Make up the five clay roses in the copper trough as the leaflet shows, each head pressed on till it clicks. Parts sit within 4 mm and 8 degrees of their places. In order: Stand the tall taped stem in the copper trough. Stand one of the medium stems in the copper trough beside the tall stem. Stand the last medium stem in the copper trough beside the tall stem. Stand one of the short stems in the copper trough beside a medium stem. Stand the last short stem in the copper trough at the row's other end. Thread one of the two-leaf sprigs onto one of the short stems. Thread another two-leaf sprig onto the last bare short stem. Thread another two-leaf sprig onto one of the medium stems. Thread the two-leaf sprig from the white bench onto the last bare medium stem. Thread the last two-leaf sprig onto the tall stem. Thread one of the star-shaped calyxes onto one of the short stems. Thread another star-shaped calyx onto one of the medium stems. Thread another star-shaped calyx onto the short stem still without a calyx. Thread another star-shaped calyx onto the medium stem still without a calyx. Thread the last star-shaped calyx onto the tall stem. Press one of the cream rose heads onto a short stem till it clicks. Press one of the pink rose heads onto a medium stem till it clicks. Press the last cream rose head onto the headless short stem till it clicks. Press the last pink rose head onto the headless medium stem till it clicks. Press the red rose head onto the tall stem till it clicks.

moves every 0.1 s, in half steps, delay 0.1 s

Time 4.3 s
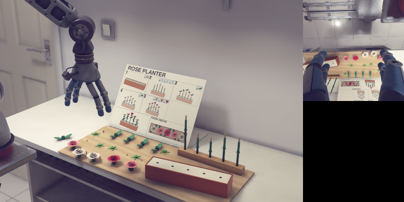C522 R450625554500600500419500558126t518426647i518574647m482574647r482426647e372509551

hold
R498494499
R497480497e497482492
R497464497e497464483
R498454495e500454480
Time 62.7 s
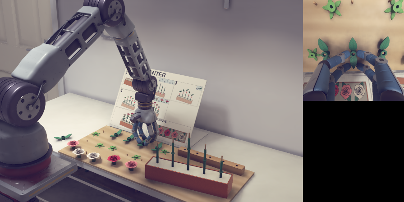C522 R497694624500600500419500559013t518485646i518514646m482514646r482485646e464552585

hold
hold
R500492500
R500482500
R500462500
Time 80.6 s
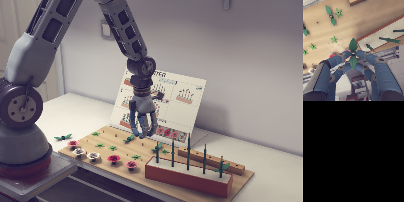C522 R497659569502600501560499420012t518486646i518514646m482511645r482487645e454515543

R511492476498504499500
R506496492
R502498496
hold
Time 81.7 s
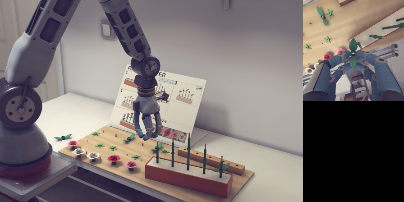C522 R500657563502600500558499418012t518486646i518514646m482511645r482487645e454513539

R517508486502498496500
R519512487502498496500
R515514487
R510516493501500498500
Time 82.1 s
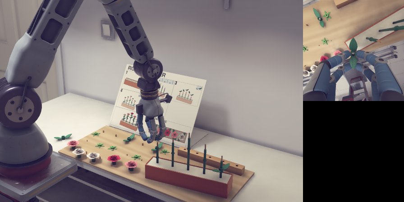C522 R503658561504600501558498419012t518486646i518514646m482511645r482487645e456514538

R505516498
R502518501
R503518499
R500514500
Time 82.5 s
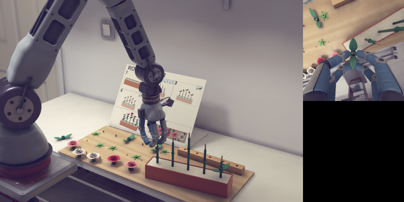C522 R505662560505600502558498419012t518486646i518514646m482511645r482487645e459516539

R500510500
hold
hold
R500500500
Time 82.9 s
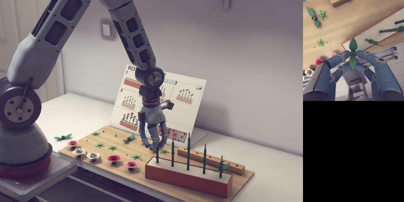C522 R505664560505600502558498419012t518486646i518514646m482511645r482487645e461518540

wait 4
R498502499
R498504499
R498506499
R498506499
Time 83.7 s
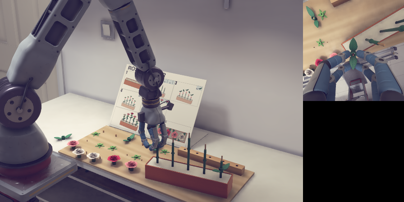C522 R505665560505600502558498419012t518486646i518514646m482511645r482487645e461518540

R498506499
R498508499
R500512500
R500516500
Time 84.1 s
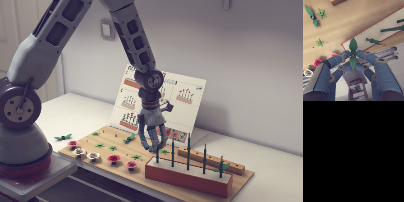C522 R504666559505600502558498419012t518486646i518514646m482511645r482487645e462519540

R500520500
R500524500
R500526500
R502526501
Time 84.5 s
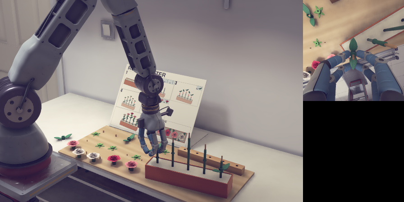C522 R504671559505600502558498419012t518486646i518514646m482511645r482487645e465521542

R502522501
R500516500
R500510500
hold
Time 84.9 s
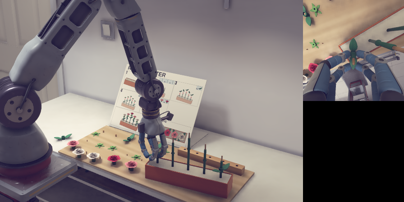C522 R504675560505600502558498419012t518486646i518514646m482511645r482487645e468524543

R500504500
hold
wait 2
R500500500t500501500i500498499
Rt500501500i500499500
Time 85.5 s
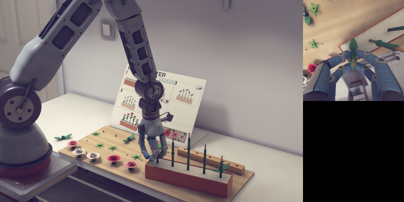C522 R504675560506600502558498419012t518486646i518514646m482511645r482487645e469525544

Rt500499500i500501500m500501500r500499500
hold
Rt500499500i500501500m500502500r500498500
Rt500498500i500502500m500502500r500498500
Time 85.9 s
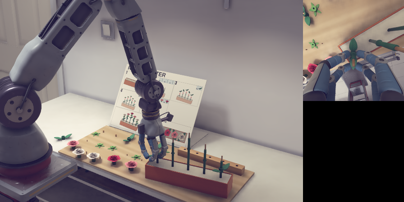C522 R504675560505600502558498419015t518485647i518515646m482511645r482487645e469524544

Rt500497500i500503500m500503500r500497500
R500498500m500504501
R500486500m500504501r500497501
R500468500m500504501
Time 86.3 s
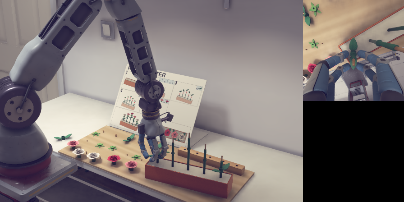C522 R504675560505600502558498419020t518482647i518518646m482514646r482484645e469524544

R500442500r500498501
R499420502t500499500i500502500m500503500r500497500
R497414507
R493422516500498500500t500499500
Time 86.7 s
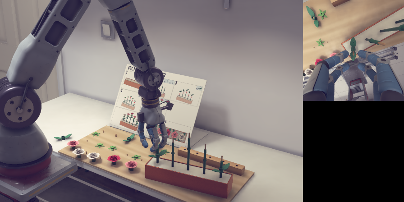C522 R504665560506600502558498419021t518481647i518519646m482518646r482482646e461518540

R486446535499496502500
R479470552499492502500
R473506569499490502500
R469528578499488502500
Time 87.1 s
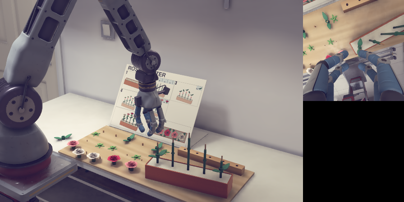C522 R502653566505600502561498421023t518480647i518520646m482520646r482480646e451512539

R466546585499488502500
R462550588501488503500
R464552589501488503500
R465552592501488503500
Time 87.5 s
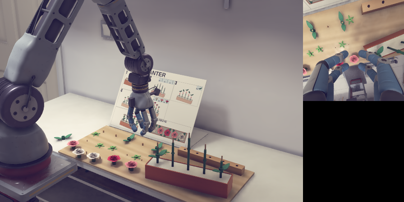C522 R495661583504600501567498426024t518480647i518520646m482520646r482480646e453517551

R462550588499488502500
R462550588499488502500
R464550589499486502500
R463550591501486503500
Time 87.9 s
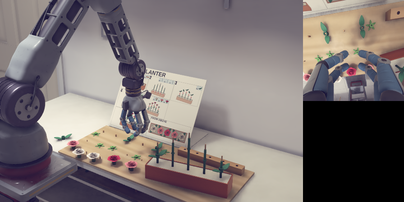C522 R486672604502600500574499433024t518480647i518520646m482520646r482480646e454526566

R464550589501488503500
R466546584501488503500
R471540568500490500500
R479530552500492500500
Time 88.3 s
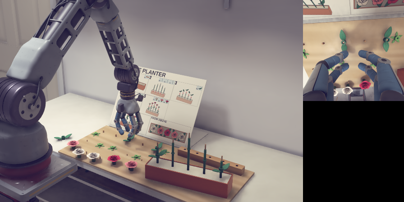C522 R479682621500600500580500440024t518480647i518520646m482520646r482480646e452536580

R487518534
R494510519502498501500
R497504507
hold
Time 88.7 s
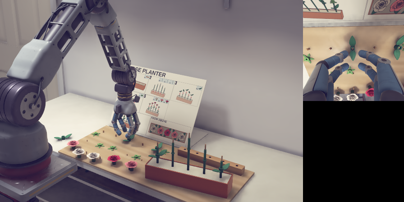C522 R477686627500600500582500442024t518480647i518520646m482520646r482480646e451541586

R500500500
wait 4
R500508500
R499518502
R499528502499500502500
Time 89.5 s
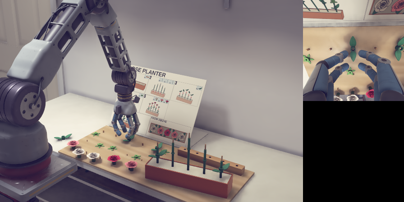C522 R477687627500600500582500442024t518480647i518520646m482520646r482480646e451542586

R501530503
R502528501
R500524500
R500516500
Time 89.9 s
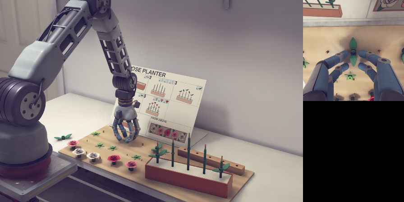C522 R477693628500600500582500442024t518480647i518520646m482520646r482480646e453546589

R500510500t500502500i500499500m500499500r500501500
R500504500t500505500i500495500m500496500r500504500
hold
Ri500496500m500496500r500504500
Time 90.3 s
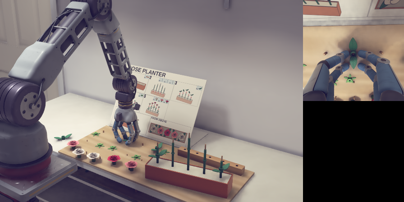C522 R477695628500600500582500442018t518484647i518518646m482518646r482482646e453548590

Rt500503499i500497499m500497499r500503499
Rt500503499i500496499m500496499r500504499
Rt500503499
hold
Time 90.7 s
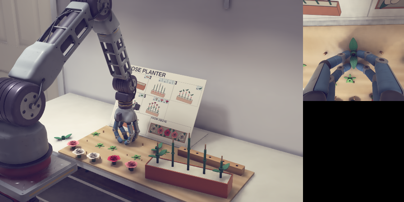C522 R477695628500600500582500442013t518486646i518515646m482513646r482486645e453548590

Rt500503499
Ri500496499
hold
R500498500
R500492500
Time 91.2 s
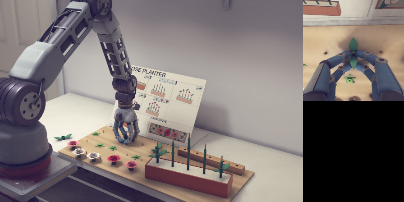C522 R477695628500600500582500442012t518486646i518515646m482512645r482487645e453548590

R500482500
R500466500
R502452496
R512444483500498500500
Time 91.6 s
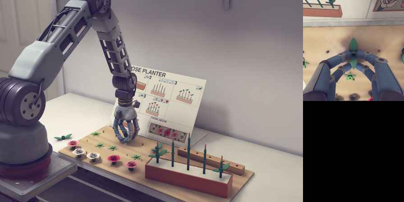C522 R477692628500600500582500442012t518486646i518515646m482512645r482487645e452545589

R524444467500494500500
R540446446498488499500
R552452429498484499500
R559454419500482500500
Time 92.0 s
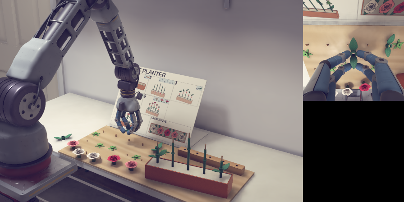C522 R481680621500600500584500446012t518486646i518515646m482512645r482487645e452536580

R560454417500482500500
R560454417498482499500
R560456417498480499500
R560454417498480499500
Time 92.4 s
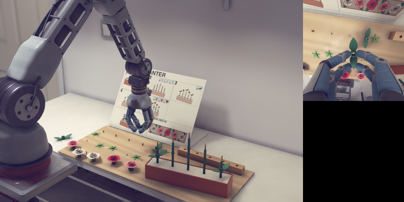C522 R493670605500600500590500457012t518486646i518515646m482512645r482487645e457528567

R560454417498482499500
R559454419498482499500
R560456417500482500500
R560454417500482500500
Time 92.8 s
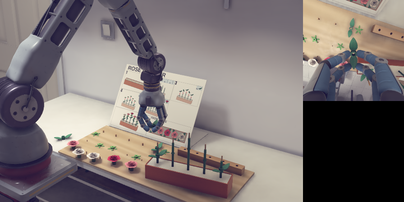C522 R505661588501600500595499469012t518486646i518515646m482512645r482487645e459522554

R561454418498482499500
R561454420498482499500
R561454420498482499500
R560456417498482499500
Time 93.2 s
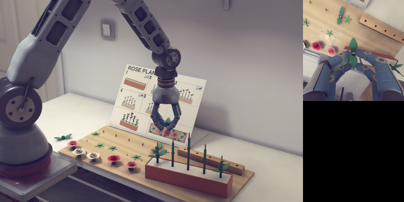C522 R516653573501600500598499480012t518486646i518515646m482512645r482487645e460518542

R560458417498482499500
R560470415498482499500
R562482416498480499500
R558498421500482500500
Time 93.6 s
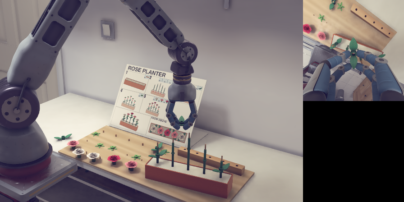C522 R530643554501600500600499495012t518486646i518515646m482512645r482487645e462516532

R552506429500484500500
R537524447498488499500
R524536467498492499500
R512534483
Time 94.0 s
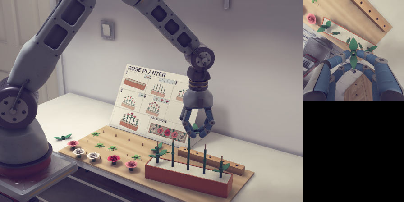C522 R540644541501600500600499506012t518486646i518515646m482512645r482487645e469520526

R505522494
hold
R500504500
hold
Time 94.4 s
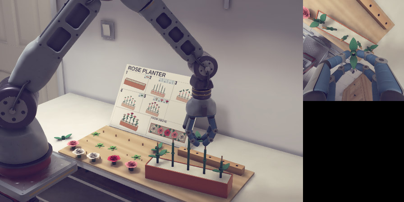C522 R542649538501600500600499508012t518486646i518515646m482512645r482487645e472522526

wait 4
R504502502
R509504504
R517506506
R522508505503498499500
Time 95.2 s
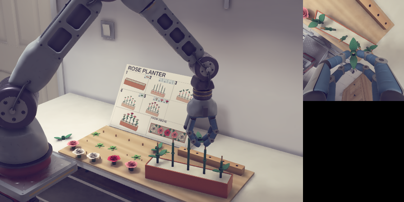C522 R543650538501600500600499508012t518486646i518515646m482512645r482487645e473523526

R522510505
R518512504
R514514504501500498500
R505518502
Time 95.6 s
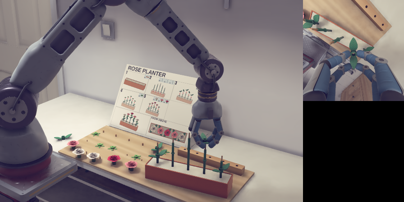C522 R547652539502600501600498509012t518486646i518515646m482512645r482487645e476526526

R501518503
R501516503
R502514501
R500510500
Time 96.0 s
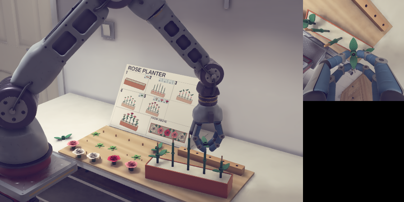C522 R548655539502600501600498509012t518486646i518515646m482512645r482487645e478528527

R498506499
R498504499
hold
hold
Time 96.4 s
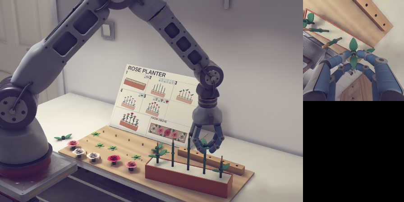C522 R548657539502600501600498509012t518486646i518515646m482512645r482487645e479528527

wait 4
R501502498
R502504496
R501506498
R501506498
R500508500
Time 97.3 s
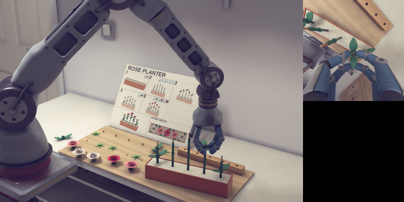C522 R548658539502600501600498509012t518486646i518515646m482512645r482487645e479529527

R501512498
R500516500
R500520500
R499524502
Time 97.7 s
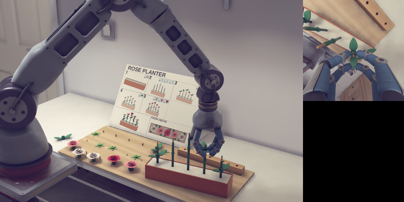C522 R548660539502600501600498509012t518486646i518515646m482512645r482487645e480530527

R500526500
R500526500
R500522500
R499516502
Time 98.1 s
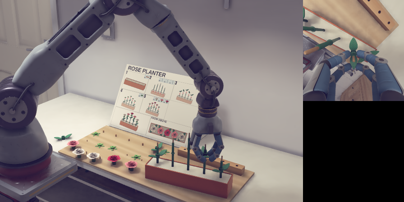C522 R548665539502600501600498509012t518486646i518515646m482512645r482487645e483532527

R500510500
R500506500
hold
hold
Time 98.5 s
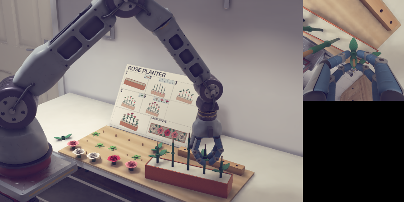C522 R548668539502600501600498509012t518486646i518515646m482512645r482487645e484534528

hold
Rt500501500i500498499
R500500500500502500500t501500500i500499500
Rt500499500i500501500m500501500r500499500
hold
